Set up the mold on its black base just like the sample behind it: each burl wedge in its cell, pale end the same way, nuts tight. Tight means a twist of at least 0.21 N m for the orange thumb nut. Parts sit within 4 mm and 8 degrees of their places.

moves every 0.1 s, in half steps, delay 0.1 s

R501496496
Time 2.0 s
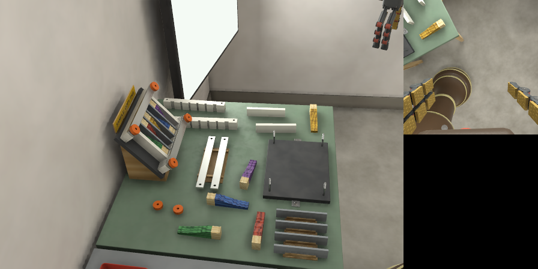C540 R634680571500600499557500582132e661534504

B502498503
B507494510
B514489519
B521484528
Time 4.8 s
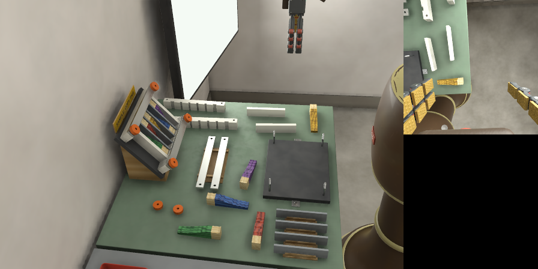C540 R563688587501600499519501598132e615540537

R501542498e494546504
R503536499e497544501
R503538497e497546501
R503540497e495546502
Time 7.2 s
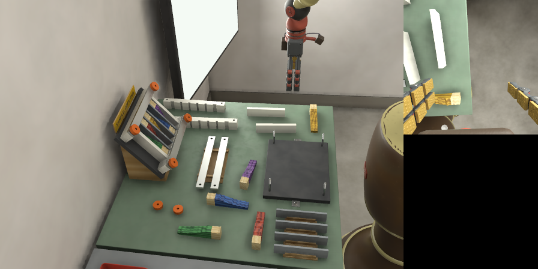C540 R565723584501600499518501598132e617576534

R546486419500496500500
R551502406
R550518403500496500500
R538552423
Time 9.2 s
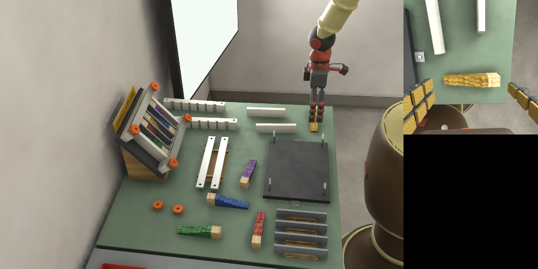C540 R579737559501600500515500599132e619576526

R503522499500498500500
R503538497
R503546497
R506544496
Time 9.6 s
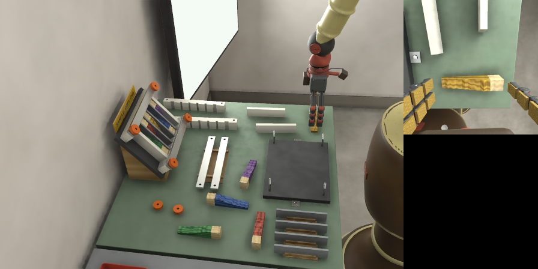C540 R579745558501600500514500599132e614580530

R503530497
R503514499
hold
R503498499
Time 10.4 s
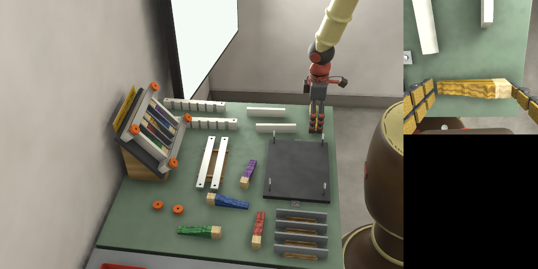C540 R579750558501600500514500599132e611583532

hold
hold
hold
hold
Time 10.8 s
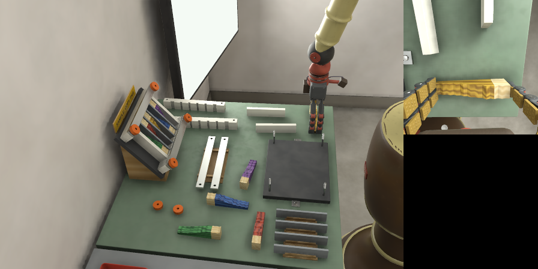C540 R579749558501600500514500599123e611583532

hold
hold
hold
hold
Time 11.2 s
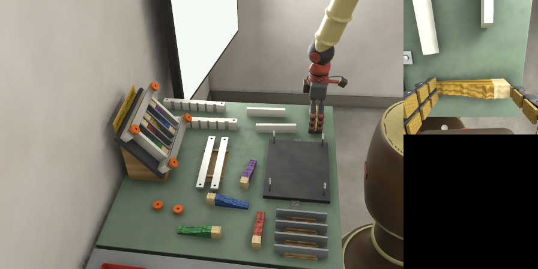C540 R579749558501600500514500599123e611583532

hold
R503480499500496500500
R503456497500488500500
R495422485499468502500
R488402463500448500500
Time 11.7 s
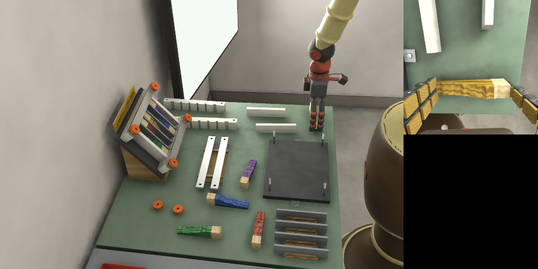C540 R579744558500600500507500600123e616578527

R474408434500434500500
R464434405499428497500
R454466386499426497500
R449488382498426499500
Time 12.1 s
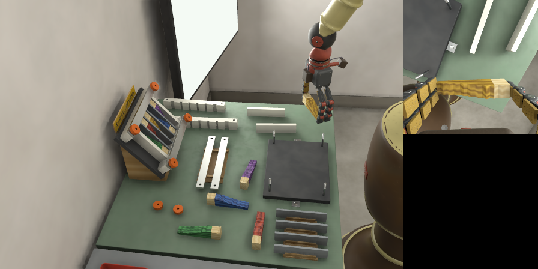C540 R573727543501600501460499592123e623570513

R450500380496428500500
R452502379495426502500
R453506377495426502500
R454512380496428500500
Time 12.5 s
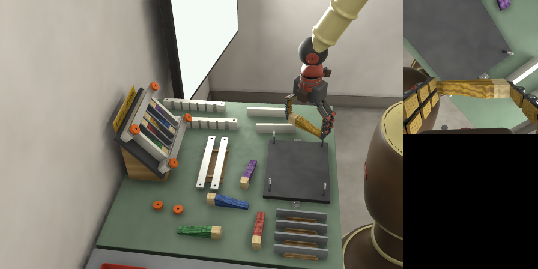C540 R562728517501600502419500558123e619571504

R463524402496440500500
R473534430496454500500
R488534463497470501500
R497526486497482501500
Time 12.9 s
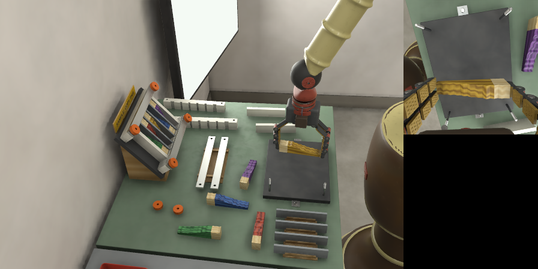C540 R555733499501600501403501522123e610575498

R503514497
hold
R502498501
hold
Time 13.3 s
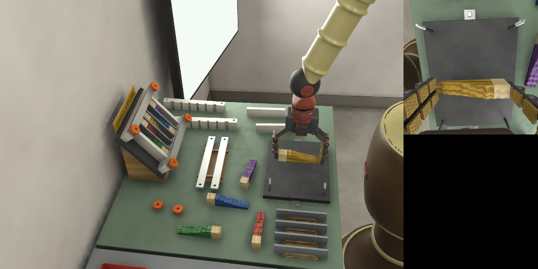C540 R555736498501600500402501517123e608576498

hold
R499506504
R496516505
R498530506
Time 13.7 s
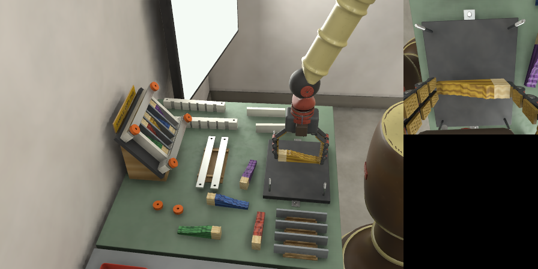C540 R554738498501600500402501517123e606578498

R502540505
R506534502
R502516501
R502502501
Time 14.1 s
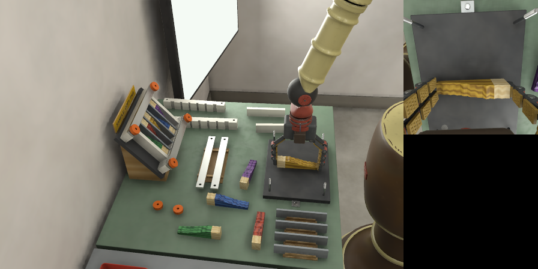C540 R554745499501600500402501517123e601581498

hold
hold
hold
hold
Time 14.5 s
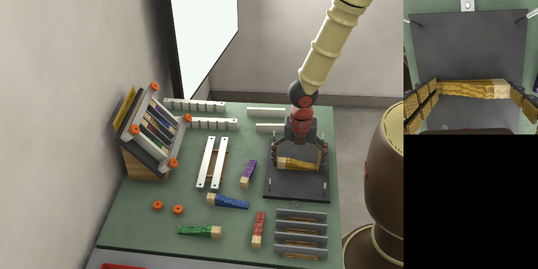C540 R554746498501600501402501517123e600582498

hold
hold
hold
hold
R504496501500500500515
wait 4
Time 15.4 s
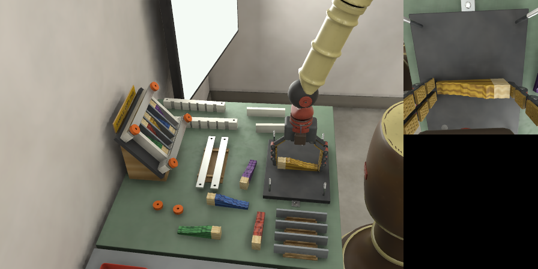C540 R554745498501600501402501517132e601582498

hold
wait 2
R499484502
R497468501499498502500
R493442491499490502500
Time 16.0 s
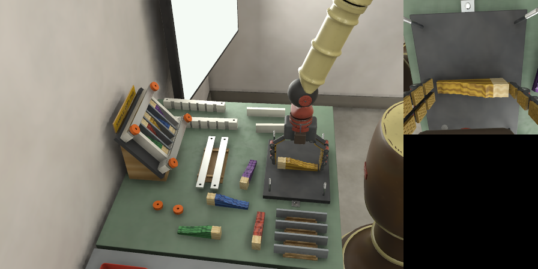C540 R553743498500600500401500517132e603580498

R489428474500476500500
R466438444500452500500
R446460417501432498500
R439484404501424498500
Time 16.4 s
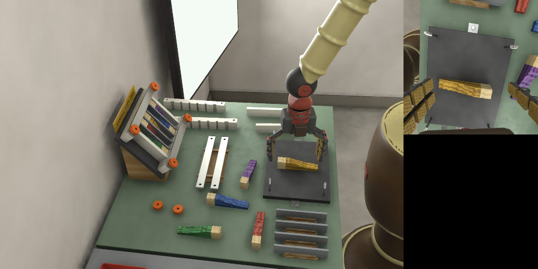C540 R547731488500600501401500485132e608576493

R437494401498422499500
R442498401498422499500
R443494399497422501500
R440494395497422501500
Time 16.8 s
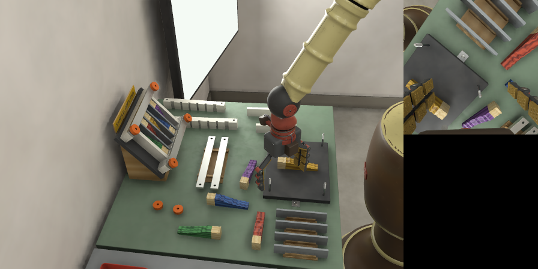C540 R534730466500600502424502435132e600580483

R438496395497424501500
R440506400497428501500
R452518413497436501500
R470524444497454501500
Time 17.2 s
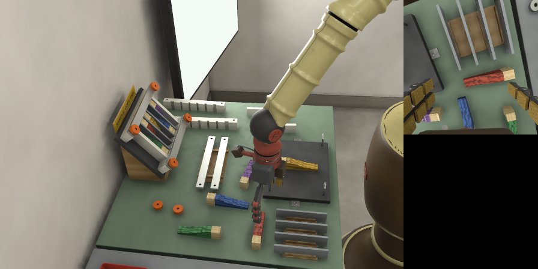C540 R522732445500600502467502406132e591588472

R487524473497474501500
R496514494497490501500
hold
R501496503497500501500
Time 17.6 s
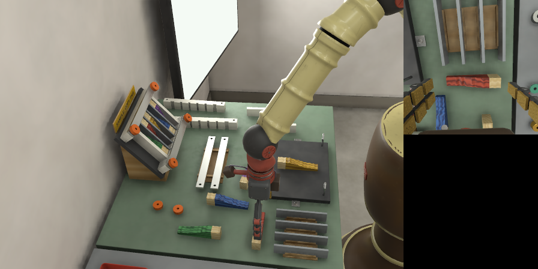C540 R520736441500600501479501402132e588591470

hold
R502498501
R502502501
R500516500
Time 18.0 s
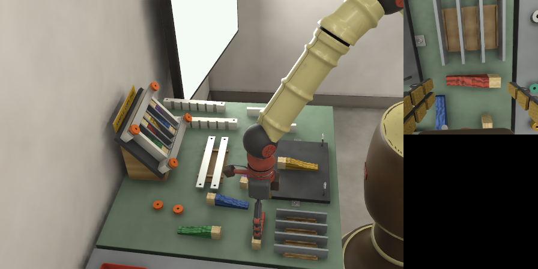C540 R520736441500600501479500402132e588591470

R499534497
R498552499
R500558500
R501544503499500502500
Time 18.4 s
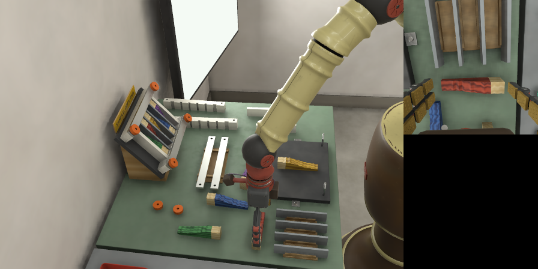C540 R519746440500600501479501402132e583597468

R505526504
R504510501
R504502501
hold
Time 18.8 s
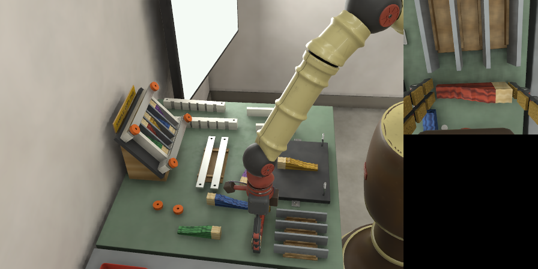C540 R519751441500600500479500402132e581599467

R501496503500500500481
hold
R502496501
hold
hold
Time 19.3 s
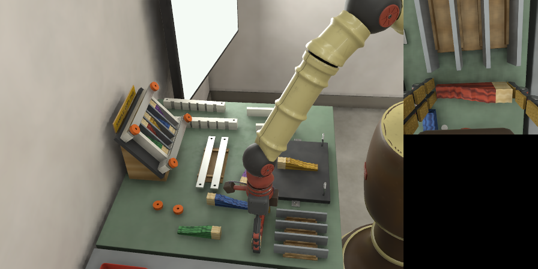C540 R519751441500600500479500402123e581599467

hold
hold
hold
hold
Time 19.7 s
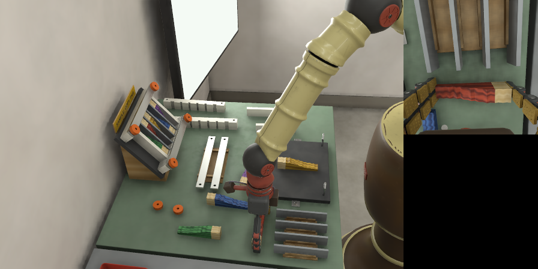C540 R519751441500600500479500402123e581599467

hold
R502480501499504502500
R503458503499512502500
R508426512500532500500
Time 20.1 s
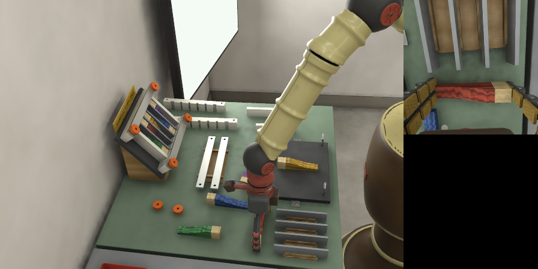C540 R519747441499600500475500403123e583597468

R519406524500552500500
R535410548500566500500
R552428571501572498500
R566458592501574498500
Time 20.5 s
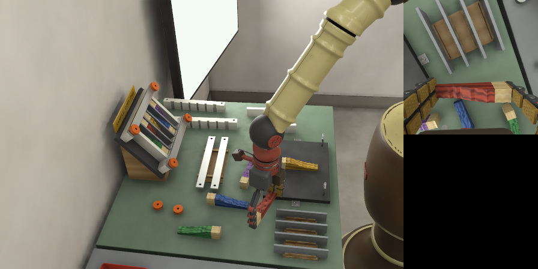C540 R526730450499600500436499423123e595584476

R572482603501576498500
R574498608501576498500
R572500607501574498500
R571508606501572498500
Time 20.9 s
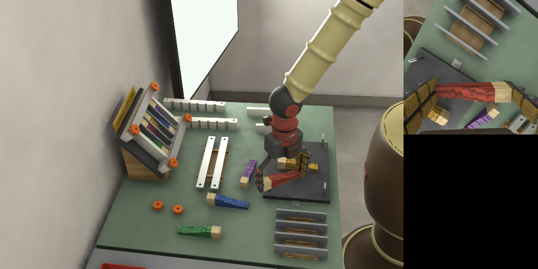C540 R540729472499600500405499468123e606577487

R566516600503570499500
R553528578503558499500
R537534553503544499500
R520532527503528499500
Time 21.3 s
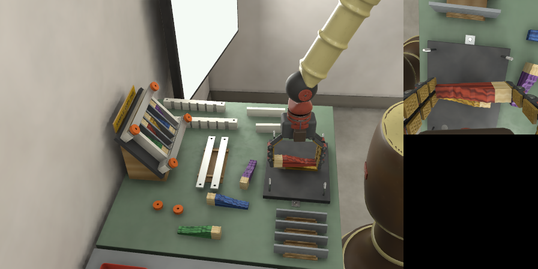C540 R551734489500600500401500511123e608576494

R508524512503514499500
R503510503500506500500
hold
hold
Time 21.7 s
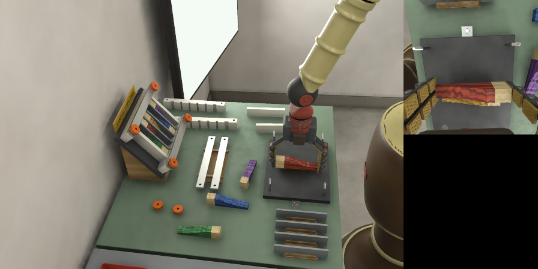C540 R552738490500600500402500518123e606578494

hold
hold
R509504499
R516512498
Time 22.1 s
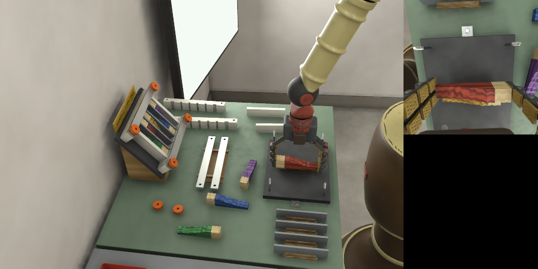C540 R552738490500600500402500518123e606578494

R514532497
R504544500
R499540502
R497520501
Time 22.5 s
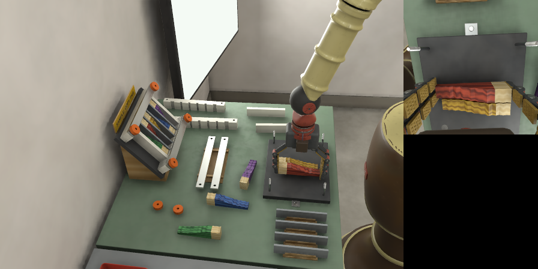C540 R553746489501600500402501518123e600583493

R499502502
hold
hold
R499498502
R499496504
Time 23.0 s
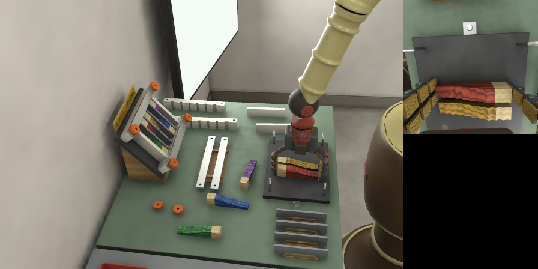C540 R553747489501600500402501518123e600583493

hold
R501498503
hold
hold
R502498501500500500515
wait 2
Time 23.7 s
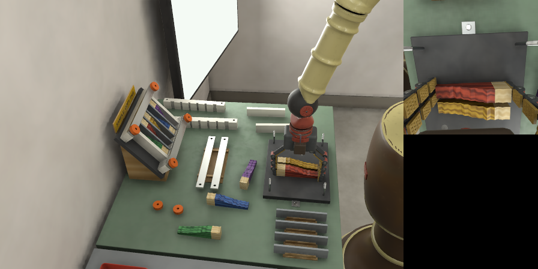C540 R553747490501600500402501518123e599583494

hold
hold
hold
hold
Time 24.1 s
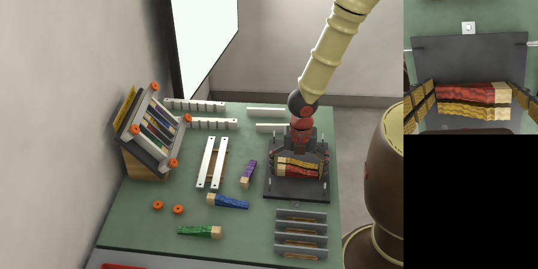C540 R553747490501600500402501518132e599583493

hold
R500482500
R496464499
R481444488
R462438477
R428454458
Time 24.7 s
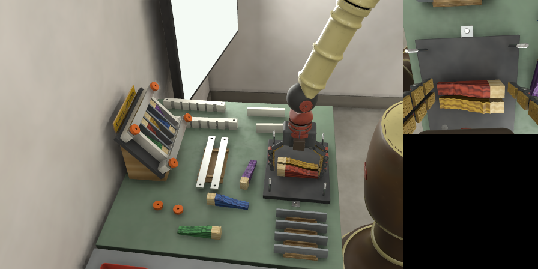C540 R550739488500600500402500518132e604579493

R402480443
R390498434
R391498432
R396494430499500502500
